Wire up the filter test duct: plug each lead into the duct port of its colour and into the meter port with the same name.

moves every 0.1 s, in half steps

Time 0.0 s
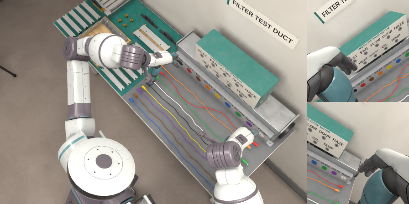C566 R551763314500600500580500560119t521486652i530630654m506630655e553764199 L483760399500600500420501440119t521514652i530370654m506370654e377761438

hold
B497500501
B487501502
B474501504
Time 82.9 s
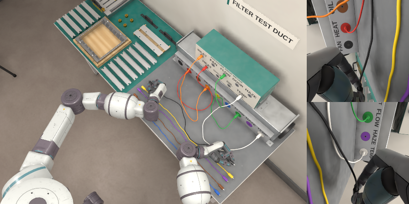C566 R557849317571547447562494578000t521544653i524574655m509556578e512804213 L458851434450543575417503444001t522458653i524428655m509444579e351824397

R449442575493466501500e499468520 L522486507501532513500t502489497
R448450577493464501500e499472520 L518496511501532513500t501487496i502511496
R448450577494462500500t502511497i502489497e499472517 L518500514501532516500t501485495i502514495
R449452575494462500500t502513496i502487496e498470518 L518500516501534516500t501483494i502516494
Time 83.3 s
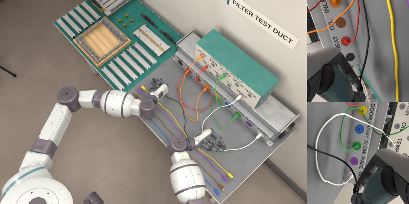C566 R546838334582544464541499591000t521544653i524574655m509556578e512797218 L463849437464538585407494464001t522458653i524428655m509444579e346820399

R449450575493462501500t502515495i503485495e496470522 L518500516501534513500t502482494i503518494
R449450575493462501500t502517494i503483494e496470520 L516498515501534513500t502480493i504520492
R451450577493462501500t502519493i503481493e495468524 L516500515499532514500
R452452575493462501500t502520493e495472524 L518500516499532514500
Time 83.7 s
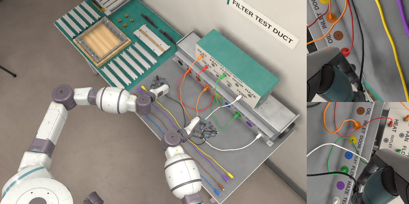C566 R536827350589543485515504599000t521545653i525573655m509556578e511791222 L467849440482534592402484487000t522457653i526429655m509444579e341817401

R452450575493462501500e493468525 L518500516501534513500
R452454575493462501500e493472525 L516502518501534513500
R451448577493462501500e492470526 L516498518499532514500
R452452575494462503500e490468528 L516500518501532516500
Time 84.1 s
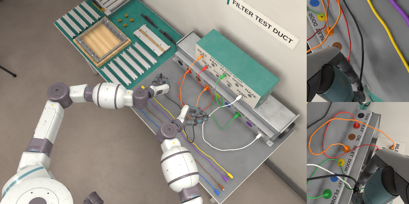C566 R525817367590543506488510599000t520545653i524573655m509556578e509784228 L472849444500533594404473509000t522457653i526429655m509444579e336813402

R454450577494462503500 L517500519501534516500
R455450576493462501500 L516502518499534514500
R458452579493462501500 L516500518499532514500
R470452583494462503500e482466543 L517498519499532514500
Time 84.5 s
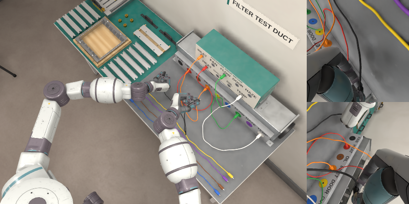C566 R517808382586544525465515593000t520545653i524573655m509556578e507778236 L476849447516533593411464528000t522457653i526429655m509444579e333808402

R488458589494464503500e480468550 L519500521501534516500
R515464591496468501500e476478557 L521500524501534516500e500476500
R539476591496474501500e474492564 L524504527499532514500e520462501
R559486584497480500500e474504567 L530510530499530514500
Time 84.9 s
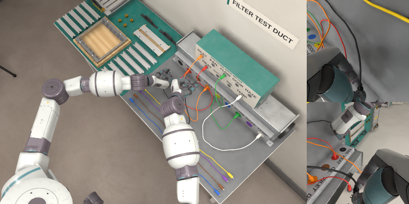C566 R517799404577547544443519580000t520545653i524573655m509556578e501773248 L481849451536535586426454550000t522457653i526429655m509444579e335802403

R568494573497486500500 L535506536501528513500
R566496559500490500500 L539510535499524511500
R558504547500494500500 L539514535500520508500t501483495i501517494
R548504535500496500500 L534514529500514506500t500489497i500510496
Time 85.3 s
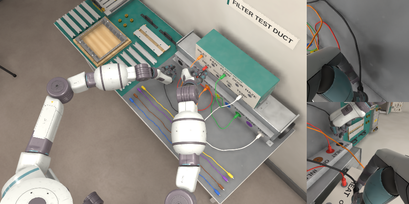C566 R529798417573547550436520574000t520545653i524573655m509556578e496777261 L490851459548538579440449561000t522458653i525429655m509444579e344798401

R534506526 L524512521500508503500t500492497i500508497
R519502512 L512508511
Rt503517494i503482493 Lt501491498
Rt502511497i502488496
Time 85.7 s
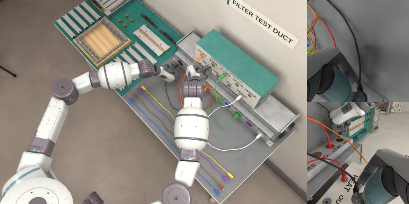C566 R534798421572548550435520574000t520545653i524573655m509556578e493779266 L494853462550539577443448563001t521458653i524428654m509444579e349801400

Rt502508498i501492497
hold
hold
hold
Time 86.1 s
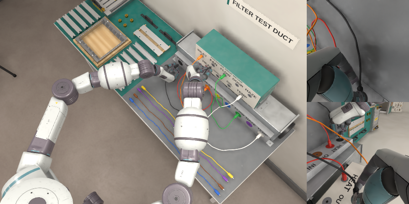C566 R534798421572547550436520574000t521544653i524574654m509556578e494779266 L493853461550539577443448563001t521458653i524428654m509444579e349801400

L500498500
hold
hold
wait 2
R501498504499502501500 L504500502501504501500
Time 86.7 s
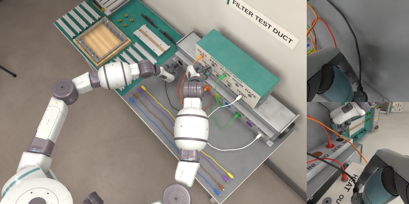C566 R534798421572547550436520574000t521544653i524574654m509556578e494779266 L493853461550539578443448563001t521458653i524428654m509444579e349801400

R505496509499506501500 L508498506500506503500
R507498510499506501500 L510498508
R507500510 L510500508
R511502509 L511502506
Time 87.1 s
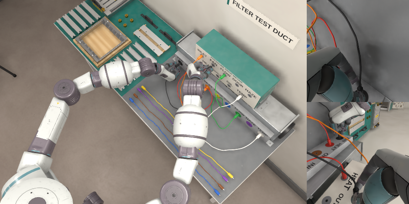C566 R535798422573549547438520576000t521544653i524574654m509556578e491778269 L495852463551539576445447565001t521458653i524428654m509444579e352802400

R511502509 L511502509
R508502506 L507502507t499491497
Rt500511496i501490497 Lt500489497i502511497
Rt500513496i502488497 Lt499487496i502513496
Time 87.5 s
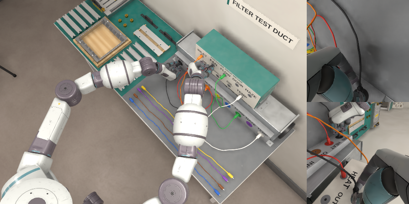C566 R536798423573549547438520576000t521544653i524573654m509556578e490779271 L496852464551539576445447565001t521458653i524428654m509444579e353802399

Rt500515495i502486496 Lt500485495i503515495
R504504502t501517494i503483494 Lt501482494i503517494
Rt501519493i503481493 Lt501481494i503519493
Rt501520493 Lt501480493i503520492
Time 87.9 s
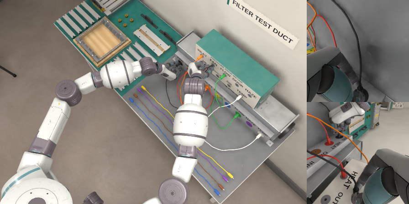C566 R536798423573549547438520576000t521545653i524573654m509556578e490779271 L496852464551539576445447565000t521457653i525429655m509444579e353802399

Rt502520493
R506504503t503528489i505472488m500500501 L504502504t502471489i505528487
R508504503500498500500t504531487i506470486 L507504505t503469487i505530485
R510506505t504532487i505469486 L508506506t503468487i505531485
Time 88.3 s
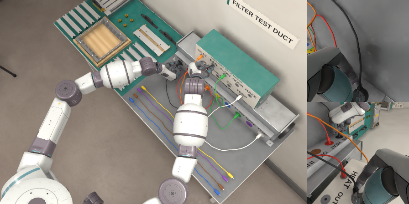C566 R536798423573548548437520575000t520545653i526572654m509556579e490779271 L496852464551539576445447565000t520457653i525430654m509444579e354802399

R511508506500498500500 L510506508
R512508508i505470486 L511506509
R514508509e494498511 L511508509
R514510509 L511508509500500500500t504468487e511496498
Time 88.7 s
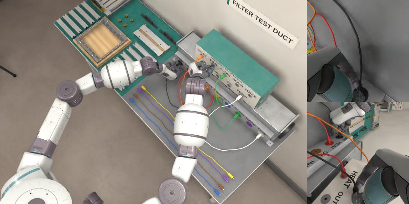C566 R537798424573548549437520575000t520545653i526572654m509556579e490780272 L497852465551539576445447564000t520457653i526430654m509444579e355803399

R515510511 L509508510
R518512511 L511508512
R518514511 L511510512
R518514511 L511510512500500500500
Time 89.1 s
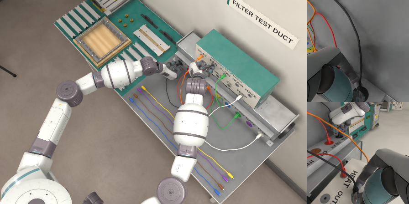C566 R537798424573548549437520575000t520545653i526572654m509556579e489780273 L497852465551539576444447564000t520457653i526430654m509444579e356802399

R518512511
L511508512
hold
hold
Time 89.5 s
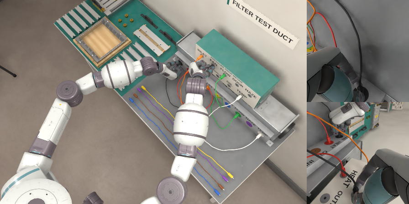C566 R537798424573548549437520575000t520545653i526572654m509556579e489780273 L497852465551539577444447564000t520457653i526430654m509444579e356802399

R511510506t502517494i501484494 Lt505468487
R506506503t501500500i500499500
R504504502t500499500i501500500
R501502499t501499500i501500500
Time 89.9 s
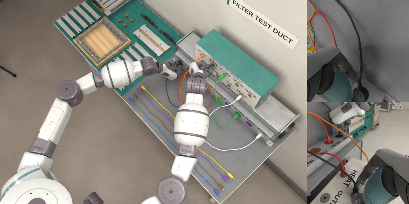C566 R538798424573548549437520575001t520543653i526574655m509556579e489779273 L498852465551539577444447564000t521457653i526430654m509444579e356802399

R500502497i500500499
R497500497t501499500i500500499
R493502495t500497500i500501499
R490506492500498500500
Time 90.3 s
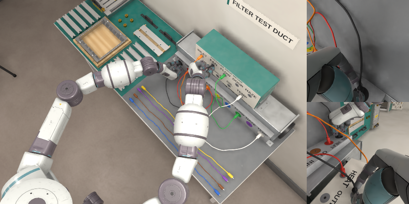C566 R536797423573548549437520575004t521542653i526576654m509556579e491779271 L498852465551539577444447564000t521457653i526429654m509444579e356802399

R490510492
R489510491500498500500t500498500i499500500m500499503
R488510492t501498500i498501501m500500507
R489510494500498500500m500500507
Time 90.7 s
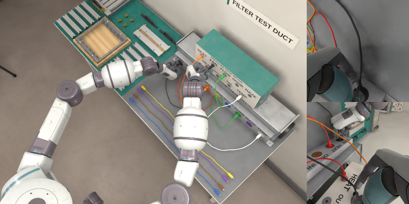C566 R533798420573548550436520574006t520539653i525577654m509555582e493779267 L498852465551539577444447564000t521457653i526429654m509444579e356802399

R497508497m500500508
Ri499500500m500499506
Rm500499505
Rm500500503
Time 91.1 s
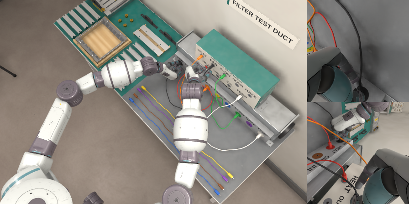C566 R532798419572547550436520574007t521539653i524578655m509554591e494779265 L498852465551539577444447564000t521457653i526429654m509444579e356802399

hold
hold
R504506504
R504508507
R505508509
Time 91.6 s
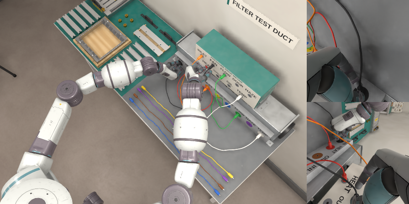C566 R532799420572548550436520574007t521539653i523578655m509554593e494779266 L498852465551539577444447564000t521457653i526429654m509444579e356802399

R505508506
hold
hold
Rt500501500i500498500
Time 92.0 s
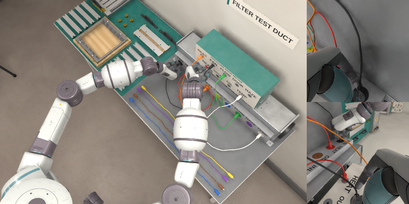C566 R533799420572548550436520574007t521539653i523578655m509554593e494779266 L498852465551539577444447564000t521457653i526430654m509444579e356802399

Rt500504500i500495500
hold
Rt500504500i501495500
Rt500503500i501495500
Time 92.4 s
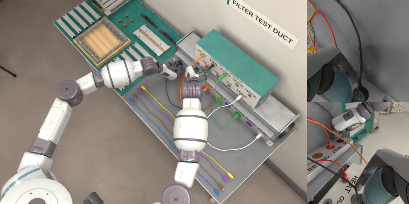C566 R533799420572547550436520574000t521543653i524572655m509554593e494779266 L498852465551539577444447564000t521457653i526429654m509444579e356802399

Rt500503500i501495500
Rt500503500i500495500
R504506504t500504500i500495500
R505506506t500504500i501495499
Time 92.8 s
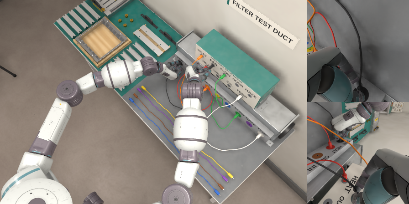C566 R533799420572548550436520574000t521545653i525567656m509554593e494779266 L498852465551539577444447564000t521457653i526429654m509444579e356802399

R510506508t500502500i500499499e496490504
R514506509t500505498i501493498m500500499e494494505
R516504512500502500500t501510497i502488497m500500496
R521508514t501514496i503484495
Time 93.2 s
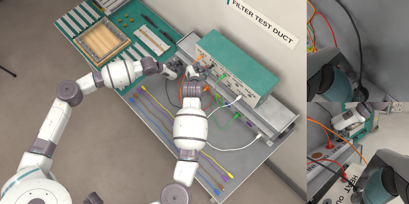C566 R533799421572548550436520574000t523545653i525565655m509555590e493778267 L498852465551539577444447564000t521457653i526429654m509444579e356802399

R523510514m500500496
R528510516t500516495i502485494m500500496
R532512517m500500496
R532512517m500500496
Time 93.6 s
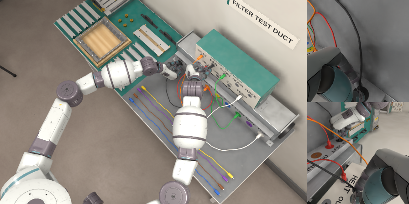C566 R533799422572548550436520574000t523544654i526563655m509555585e492779269 L497852465551539577444447564000t521456653i526429654m509444579e356802398

R533510516
Rt499518495m500500496
hold
Rm500500497
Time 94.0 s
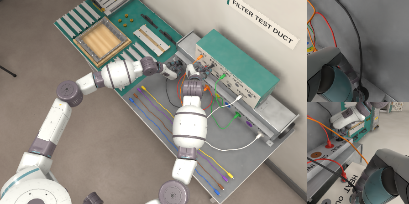C566 R534799422573548549436520574000t524543654i526563654m509555580e491779270 L497852465551539577444447564000t521456653i526429654m509444579e356802398

Rm500501498
hold
Lt503475491i503524490
R526508508t498513496i500494497m500500503 L508508512t501491497i501508497
R524508505t497502498i498507500m500498508 L505508509t499500500i499500500
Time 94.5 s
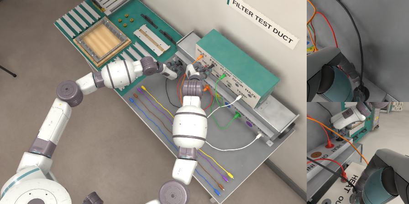C566 R534799422573548549436520574000t524543654i525563655m509555581e492779269 L498852465551539577444447564000t521457653i529428655m509444579e356802399

R520506504t498494499i498515501m500500510 L503508506t499501500i497500500
R514506501t497492500i498514500 L501504504t500501500i499500500
R507504499t497491500i498516499m499500506 L499502501t500501500i499500499
R496500496t499496500i499509499 L494498497t501502500i499498499
